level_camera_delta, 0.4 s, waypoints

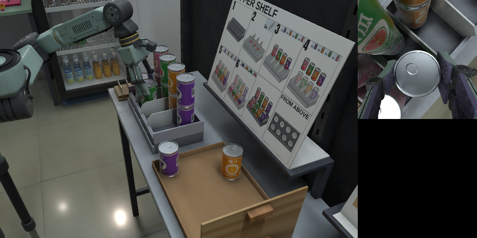R -108 525 905, 30 94 -16, -46 0 -89, 52. Base. Camera 655, -1 59 81, 100 1 0

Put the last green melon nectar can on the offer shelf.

R500511499500500500492 B500500500
